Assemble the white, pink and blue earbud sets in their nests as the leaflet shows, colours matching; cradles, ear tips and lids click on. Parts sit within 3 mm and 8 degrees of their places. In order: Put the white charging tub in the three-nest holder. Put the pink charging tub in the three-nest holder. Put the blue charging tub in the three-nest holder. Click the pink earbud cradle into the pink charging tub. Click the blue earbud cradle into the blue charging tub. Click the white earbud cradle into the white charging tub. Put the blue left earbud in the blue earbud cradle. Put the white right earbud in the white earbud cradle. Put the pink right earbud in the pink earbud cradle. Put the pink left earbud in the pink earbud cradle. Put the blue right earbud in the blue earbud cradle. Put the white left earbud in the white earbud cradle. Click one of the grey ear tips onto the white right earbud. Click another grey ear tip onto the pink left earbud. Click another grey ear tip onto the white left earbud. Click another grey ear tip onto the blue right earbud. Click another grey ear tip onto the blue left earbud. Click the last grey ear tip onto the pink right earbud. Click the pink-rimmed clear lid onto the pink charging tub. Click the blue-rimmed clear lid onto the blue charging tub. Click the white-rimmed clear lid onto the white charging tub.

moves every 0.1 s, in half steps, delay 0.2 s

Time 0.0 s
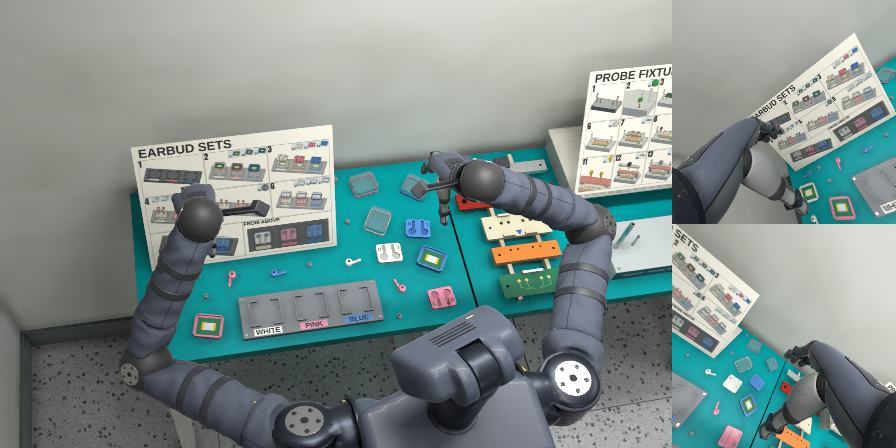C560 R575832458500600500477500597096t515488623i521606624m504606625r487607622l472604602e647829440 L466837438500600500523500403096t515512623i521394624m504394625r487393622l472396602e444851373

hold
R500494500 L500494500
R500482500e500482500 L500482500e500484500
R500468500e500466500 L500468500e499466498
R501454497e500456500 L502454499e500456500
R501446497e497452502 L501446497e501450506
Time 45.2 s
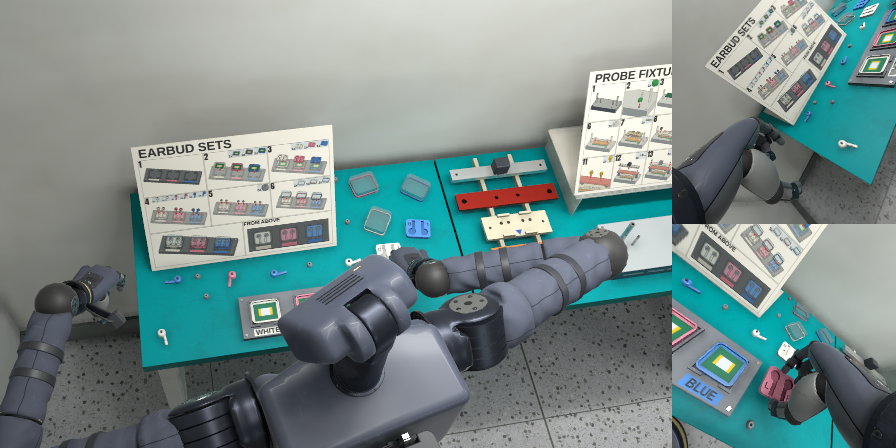C560 R560901444498600496477504597027t515517624i516575625m506544567r490542559l479540554e643825426 L417883418500600501467501406040t515491624i515415625m506457574r490460566l479461560e401835316

R409500485496502500500
R409500480497502502500e408552549
R411500476497502502500e404546542
R414500473e403546531
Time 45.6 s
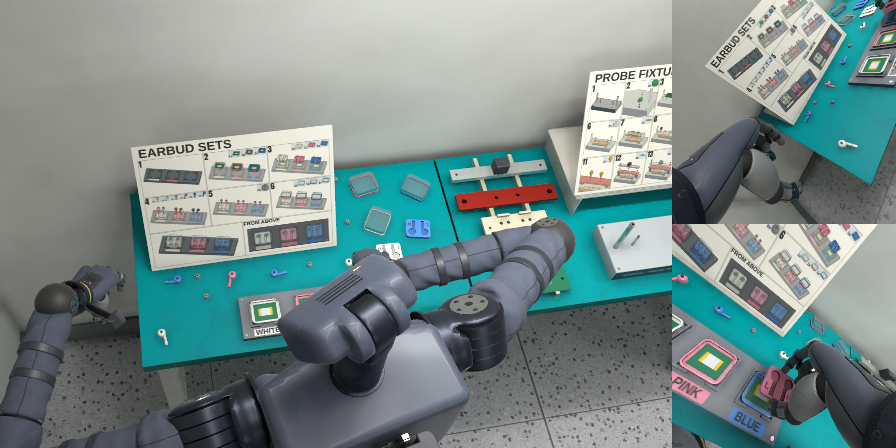C560 R540901441498600493479507598027t515517624i516575625m506544567r490542559l479540554e624838438 L417884418500600501467501406040t515491624i515415625m506457574r490460566l479461560e401835316

R420504472498502501500e409542521
R432508472497502502500e422536512
R452510479e444524506
R469508485e464516502
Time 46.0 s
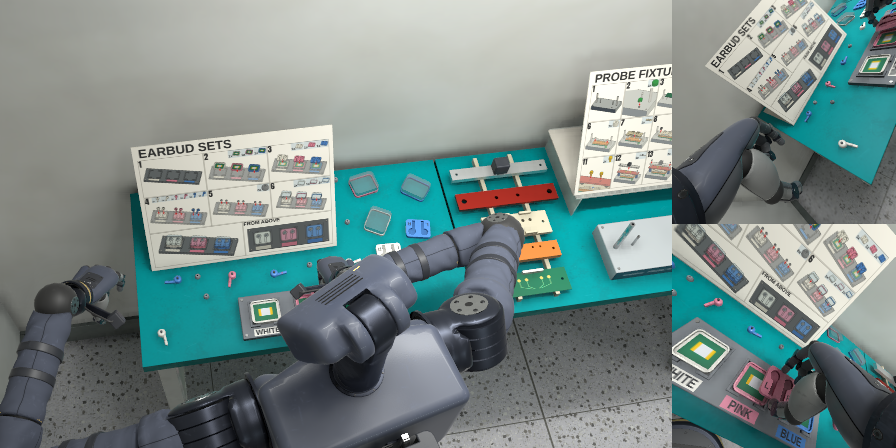C560 R522901435497600491480509598027t515517624i516575625m506544567r490542559l479540554e605847443 L417884418500600501467501406040t515491624i515415625m506457574r490460566l479461560e401835316

hold
R496502497
hold
hold
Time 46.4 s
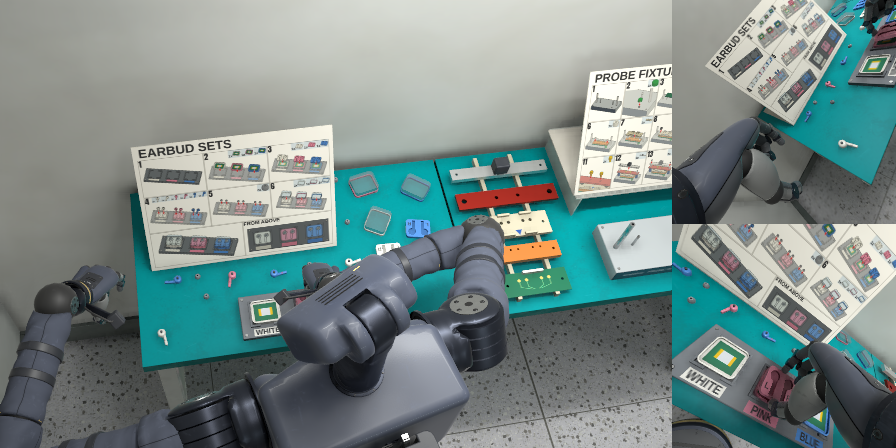C560 R518902433497599490480509598027t515517624i516575625m506544567r490542559l479540554e600850443 L417883418500600501467501406040t515491624i515415625m506457574r490460566l479461560e401835316

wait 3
R502508499499500498500
R503516501
R502516499
R502510499500502500500
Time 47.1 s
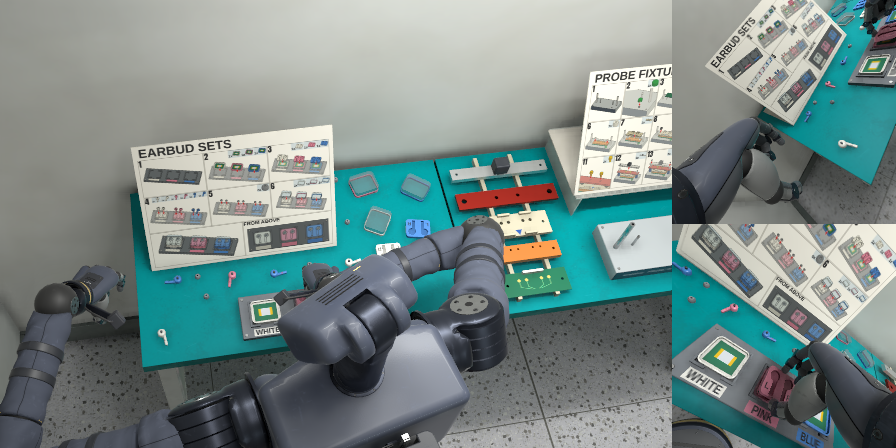C560 R518904433497599490480509598027t515517624i516575625m506544567r490542559l479540554e600850443 L417883418500600501467501406040t515491624i515415625m506457574r490460566l479461560e401835316

R503504501499502498500
R504502503500500496500
R504502503501500493500
R499502503501500493500
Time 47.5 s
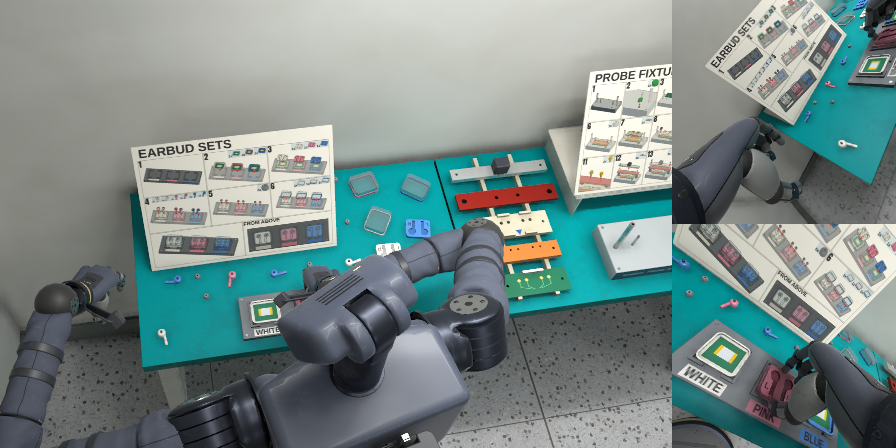C560 R518906432498599490481510598027t515517624i516575625m506544567r490542559l479540554e600851443 L417883418500600501467501406040t515491624i515415625m506457574r490460566l479461560e401835316

R497502504
R497502504502500499500
R499500498510500501500
R500502496518500504500
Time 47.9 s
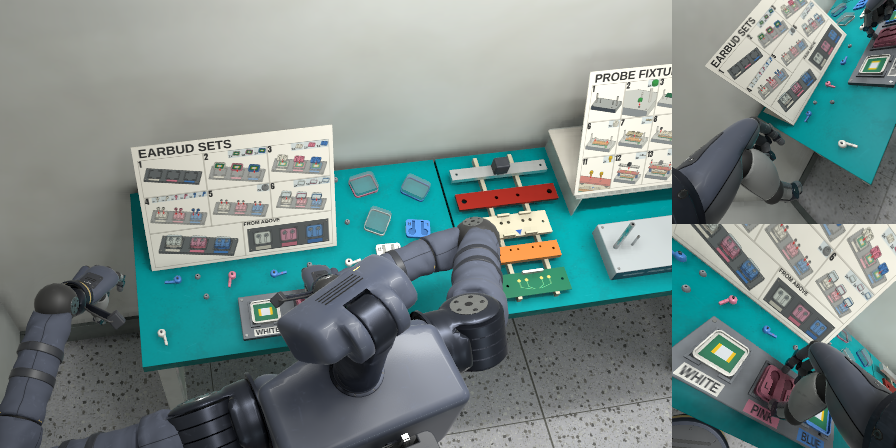C560 R519906433502599490481510598027t515517624i516575625m506544567r490542559l479540554e598851443 L417884418501600501467501406040t515491624i515415625m506457574r490460566l479461560e401835316

R500502496
R500502496504500500500
Rt502506500i500495500
hold
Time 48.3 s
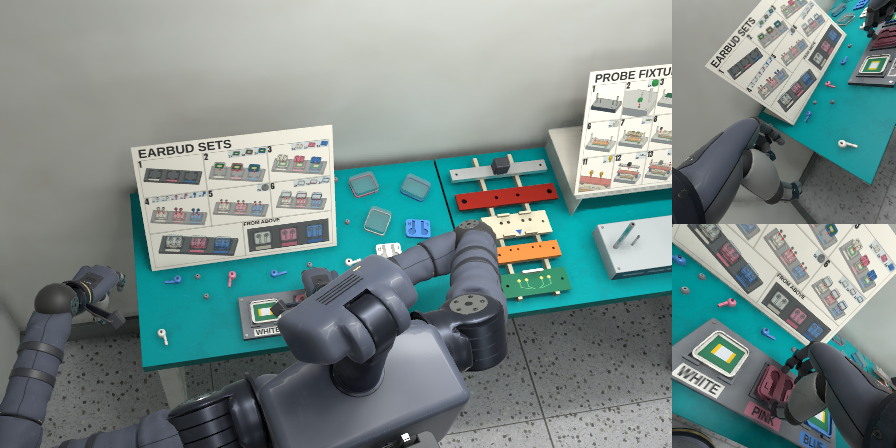C560 R518906433501600499481502598028t515517624i516575625m506544567r490542559l479540554e597852442 L417883418500600501467501406040t515491624i515415625m506457574r490460566l479461560e401835316

hold
Rt500503500i500497500
R500498500t499500500i500500499
R500496500t499498500i500501500
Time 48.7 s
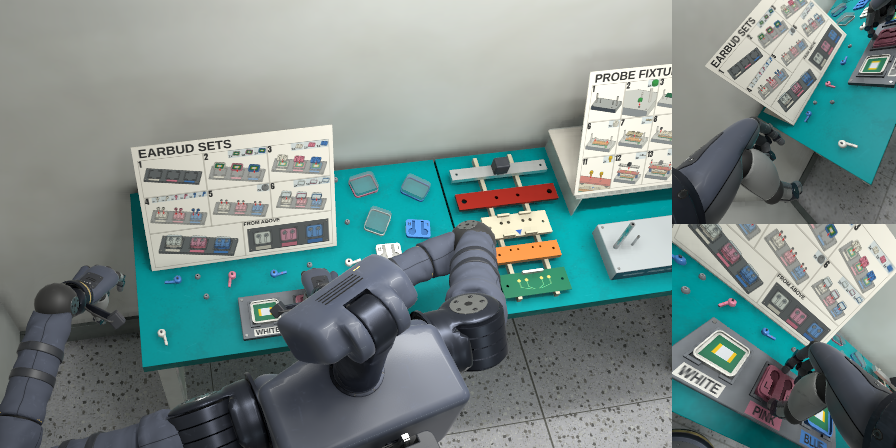C560 R518906433501600499481501598027t516517625i515575625m506544567r490542559l479540554e596853442 L417883418500600501467501406040t515491624i515415625m506457574r490460566l479461560e401835316

R500494500t499497500i500503500
R502488499501500502500t500496499i501504500
R503486498t500496500i500504500m500500502r500500502l500500501
R502490499t500497500i500503500m500499505r500498503l500500503
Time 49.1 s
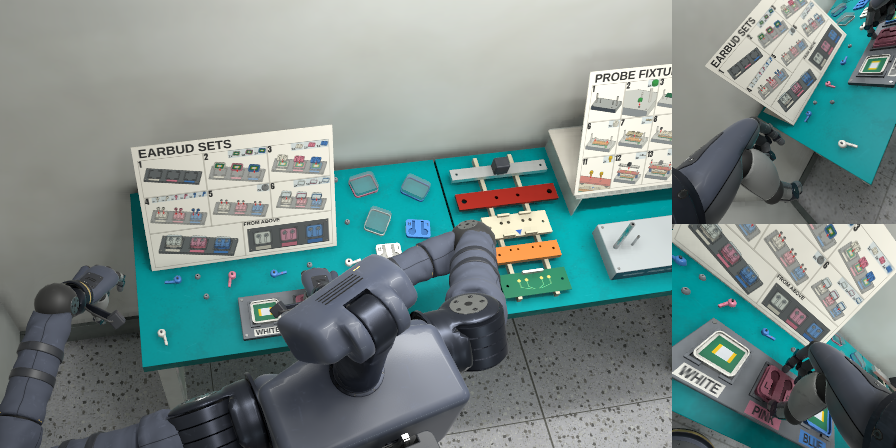C560 R518905433501600499481501598031t515515625i515578625m506544567r490542559l479540554e596852442 L417884418501600501467501406040t515491624i515415625m506457574r490460566l479461560e401835316

Rm500499505r500498503
Ri500501500m500500505r500498503l500500503
Rm500500503r500500502
Rt500505500i500496500m500500502r500501504l501499503
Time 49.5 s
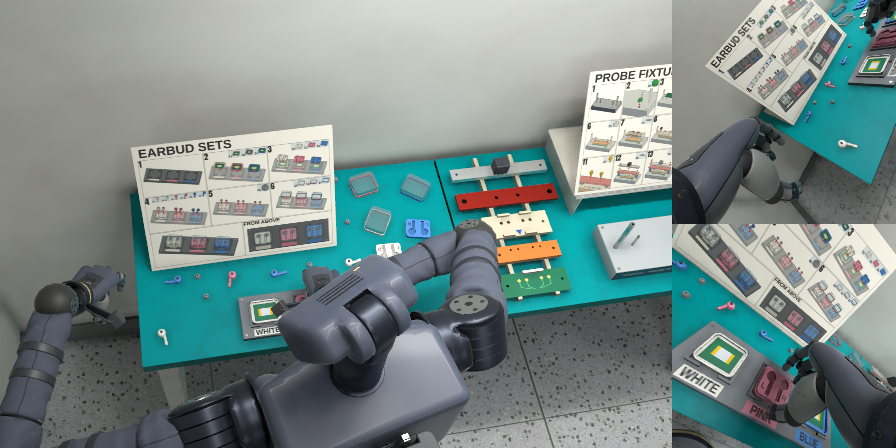C560 R519904432500600499481501598036t515511625i515581625m506543571r490540562l478540556e596852443 L417883418500600501467501406040t515491624i515415625m506457574r490460566l479461560e401835316

Rt500512500i500488500r500501503
Rt500512500i500488500
Rt500511500i500488500
Rt500510500i500495500
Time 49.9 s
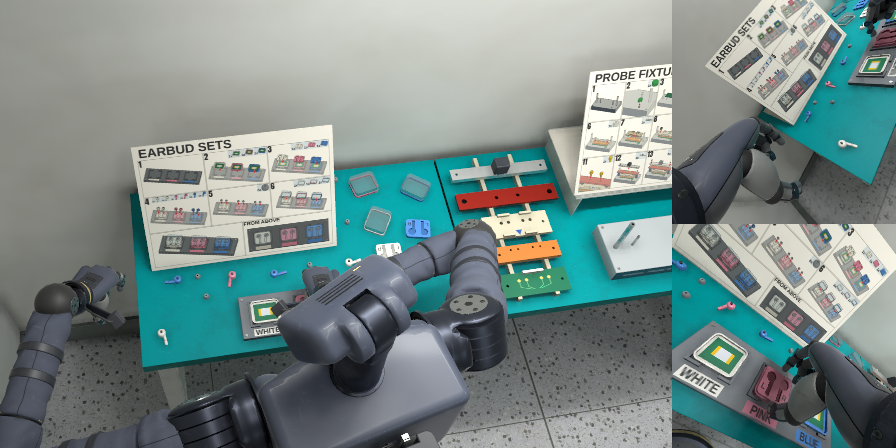C560 R519904432500600499481501598029t515516625i515577625m506543574r490540566l479539559e596852443 L417883418500600501467501406040t515491624i515415625m506457574r490460566l479461560e401835316

Rt500503500i500495500
Rt500504500i500496500
Rt500503499i500495499r500500499
Rt500502500i500498500r500501500
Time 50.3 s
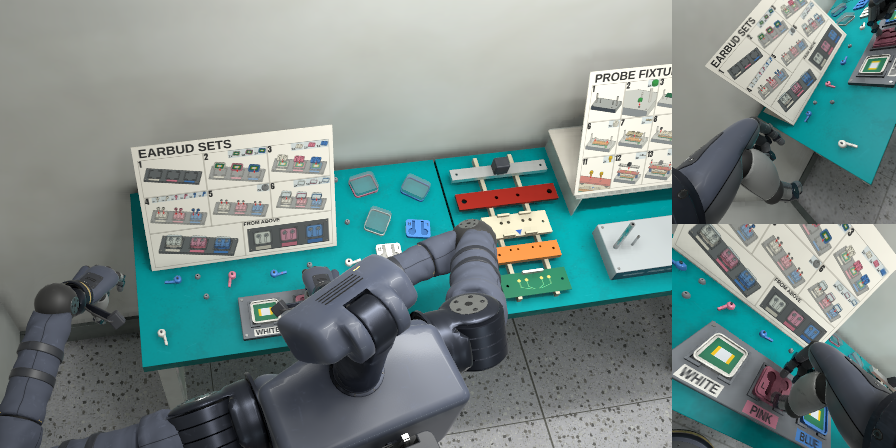C560 R519904432500600499481501598012t515528625i515567626m506543574r490540566l479539560e596852443 L417883418500600501467501406040t515491624i515415625m506457574r490460566l479461560e401835316

Rr500501500
R500502500r500500501
R500508500
R500512500
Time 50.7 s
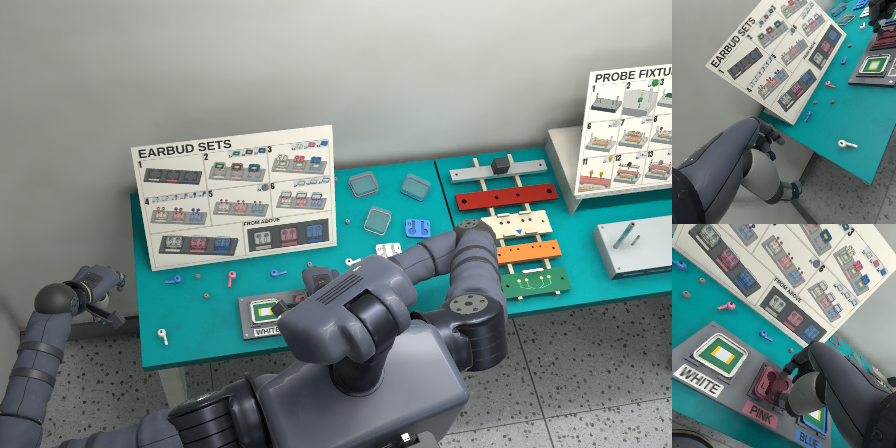C560 R519904433500600499481501598009t515530625i516563626m506543574r490541566l479539560e596852443 L417883418500600501467501406040t515491624i515415625m506457574r490460566l479461560e401835316

R500512500
R502514499500500500500r500500499e501500502
R502514499t500501500
R502516499
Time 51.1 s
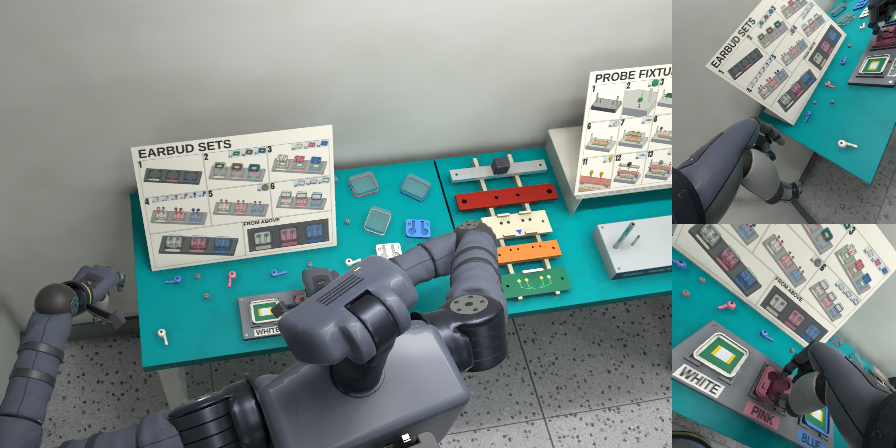C560 R518905433500600500481500598009t515529625i515563625m506543574r490540567l479539560e597853442 L417883417500600501467501406040t515491624i515415625m506457574r490460566l479461560e401835316

hold
Rt500501499i499501500
hold
Rt500502499
R502514499t500497500i499506500
R502504499t500487500i499516500
R505492502t501476500i500527499
R517486509t500475500i500528499
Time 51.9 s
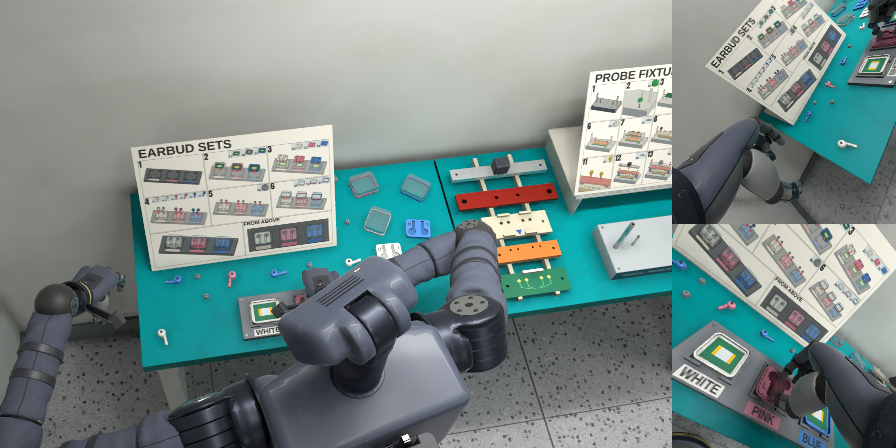C560 R518905432500600500481500598009t515529624i515564625m506544574r490540566l479539560e596852443 L417883417500600501467501406040t515491624i515415625m506457574r490460566l479461560e401835316

R533486518500502500500t500489500i500511500
R554492531500504500500t500499500i500498501
R572498542500506500500t500504500i500493501e584458494
R584500552500508500500e593450487
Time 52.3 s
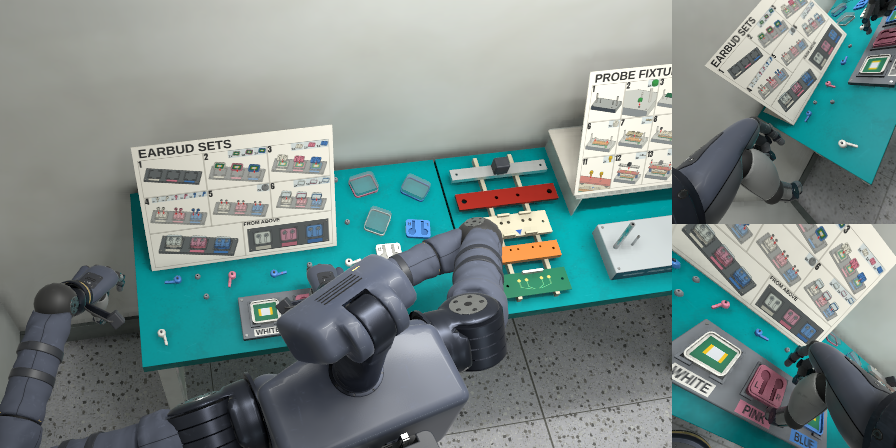C560 R524903435500600500482500598046t515506624i515591625m506543574r490540566l479539560e605849443 L417883418501600501467501406040t515491624i515415625m506457574r490460566l479461560e401835316

R584500556500508500500e594448479
R582500560500506500500e588446473
R580498561500506500500e581446468
R579498563500508500500e572452464
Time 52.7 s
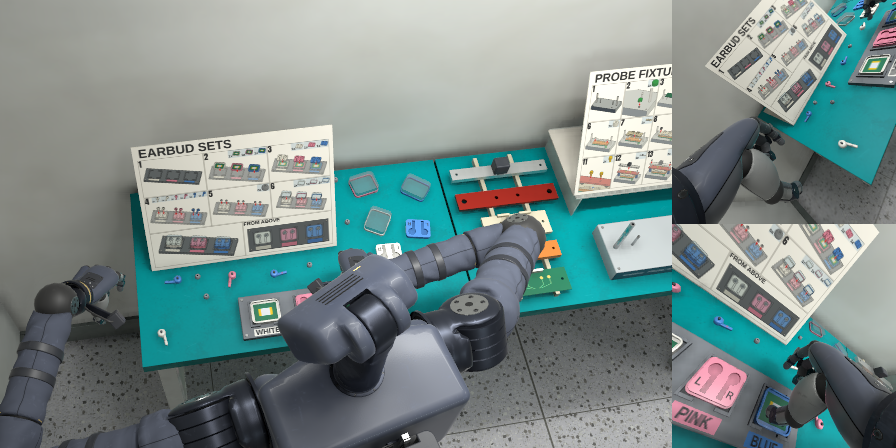C560 R539903445500600500487500599040t515509624i515585625m506543574r490540566l479539560e620840440 L417883418501600501467501406040t515491624i515415625m506457574r490460566l479461560e401835316

R577500567500508500500e561454466
R573500569500508500500e551456469
R572500572501508502500e541460470
R570500576500506500500
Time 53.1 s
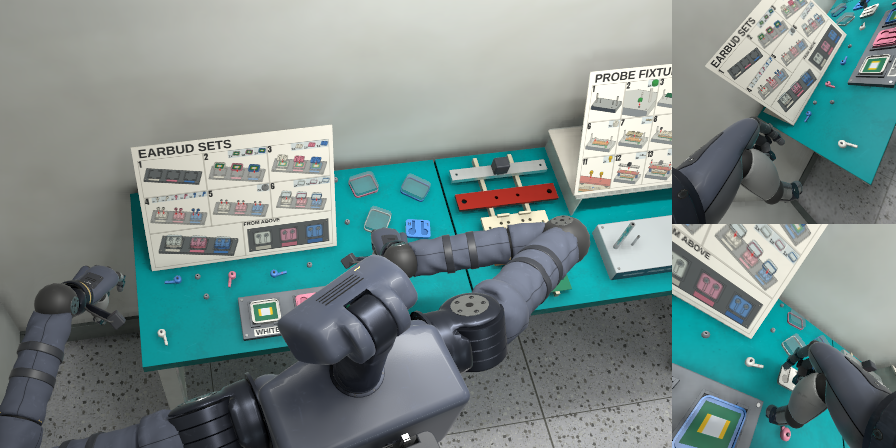C560 R559903461500600499493501600040t515509624i515585625m506543574r490540566l479539560e638827431 L417883418501600501467501406040t515491624i515415625m506457574r490460566l479461560e401835316

R567500575500506500500
R558504571502506499500
R550508564502506499500
R535508547
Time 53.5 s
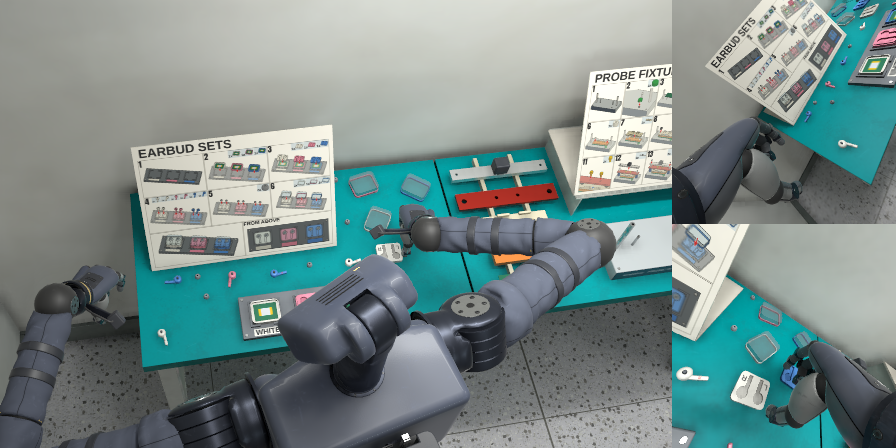C560 R572903475500600499497501600040t515509624i515585625m506543574r490540566l479539560e643822427 L417883418500600501467501406040t515491624i515415625m506457574r490460566l479461560e401835316

R524506530501504502500
R511504515
hold
hold
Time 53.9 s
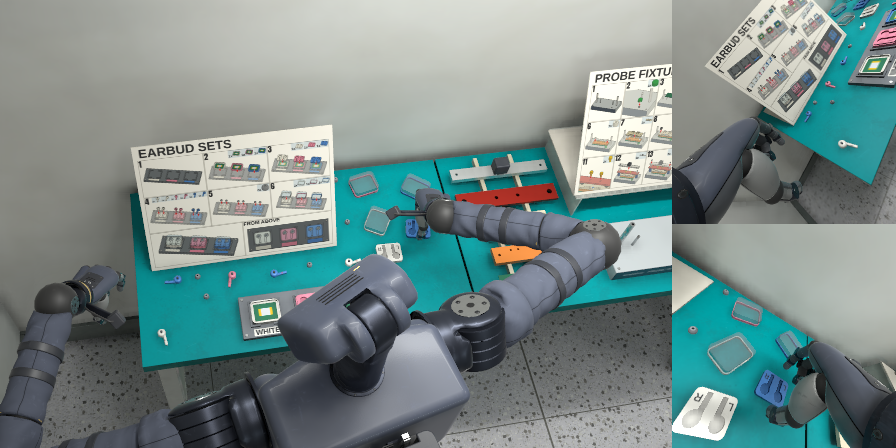C560 R581904487499600500501500600040t515509624i515585625m506543574r490540566l479539560e645821426 L417883418500600501467501406040t515491624i515415625m506457574r490460566l479461560e401835316

hold
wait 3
R499510498
R500522496499498498500
R501528497
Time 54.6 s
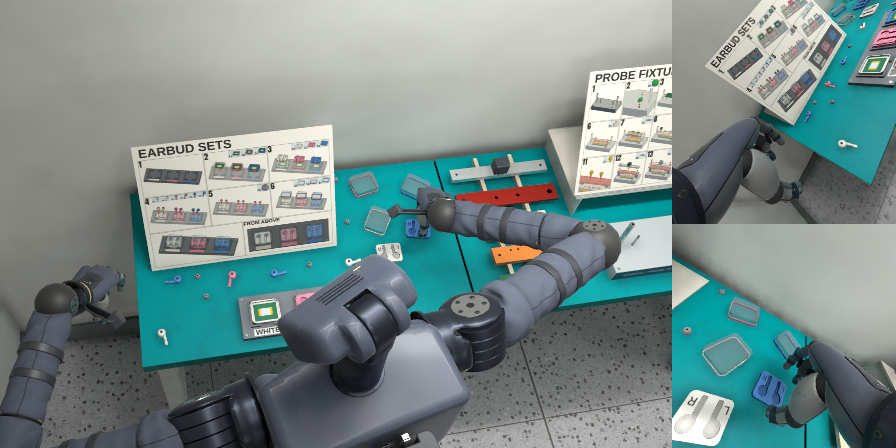C560 R581905487499600500501500600040t515509624i515585625m506543574r490540566l479539560e644821426 L417883418500600501467501406040t515491624i515415625m506457574r490460566l479461560e401835316

R502528499
R502522499
R500514500
hold
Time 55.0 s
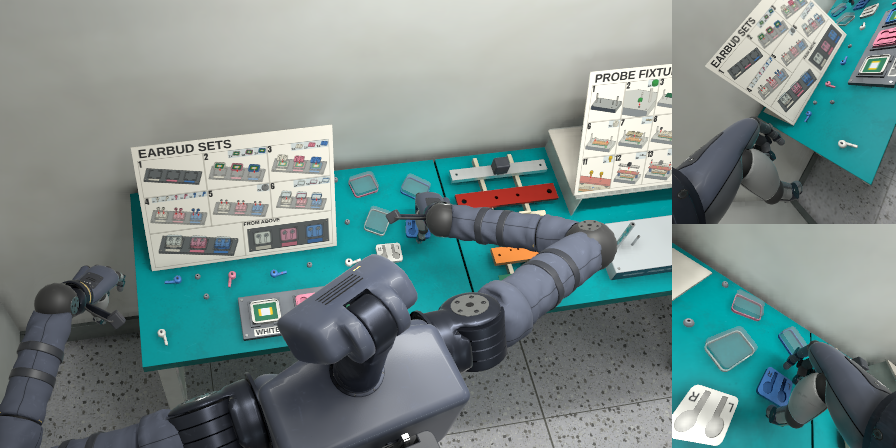C560 R581910486500600499500501600040t515509624i515585625m506543574r490540566l479539560e643823427 L417883418500600501467501406040t515491624i515415625m506457574r490460566l479461560e401835316

hold
hold
Rt500508500i500491500
Rt500512500i500488500
Rt500501500i500499500
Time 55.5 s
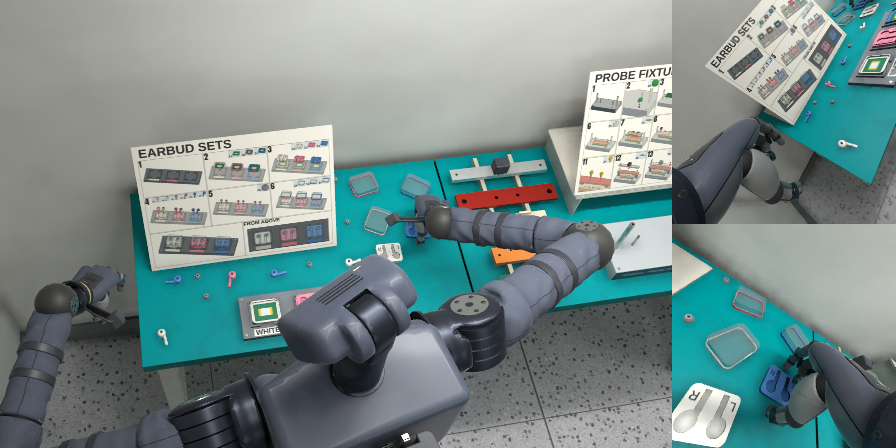C560 R581912486500600500500500600040t515509624i515584625m506543574r490540566l479539560e643824427 L417883418500600501467501406040t515491624i515415625m506457574r490460566l479461560e401835316

Rt500505500i501495500m500500498r500500499l500500498
Rm500500497r500500497
Rt501506499i501494499m500500497l500500497
Rt500506499i500494499m500500497r500500497
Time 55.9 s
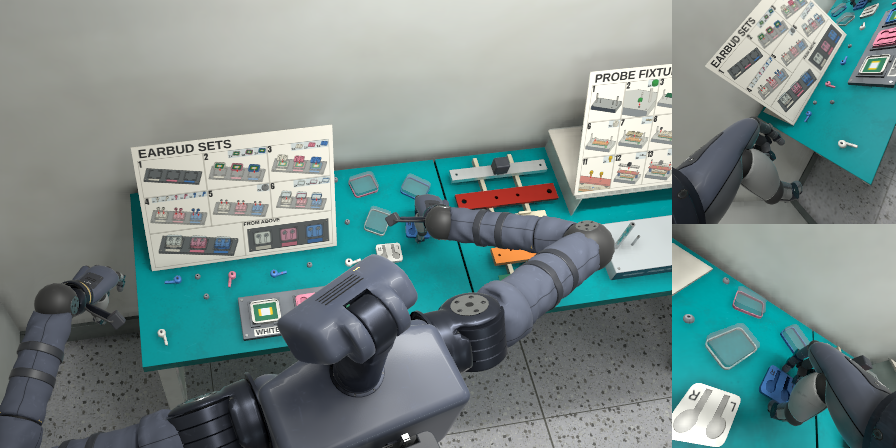C560 R581912486500600500500500600028t515517624i515577626m506544572r490540565l479539558e643824427 L417883418500600501467501406040t515491624i515415625m506457574r490460566l479461560e401835316

Ri500494499m500500497r500500497l501500498
Rm500500497l501501498
Rm500500497r500501498l500501498
Rr500501498
